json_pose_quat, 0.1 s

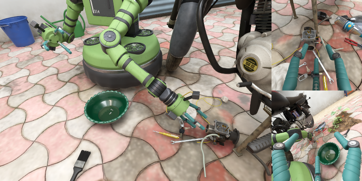R 423 -37 367, 38 92 -7, 92 -38 -1, 102. L 393 614 112, 0 83 -55, 87 28 41, 57. Camera 832 584 631, -65 -39 -65, -46 89 -7
{"right": {"position": [0.423, -0.037, 0.367], "rotation": [0.381, -0.610, -0.404, -0.565], "gripper": 0.102}, "left": {"position": [0.393, 0.614, 0.112], "rotation": [0.237, -0.440, -0.764, -0.408], "gripper": 0.057}}

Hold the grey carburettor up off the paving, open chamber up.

{"left": {"position": [0.372, 0.621, 0.094], "rotation": [0.255, -0.403, -0.792, -0.382]}}
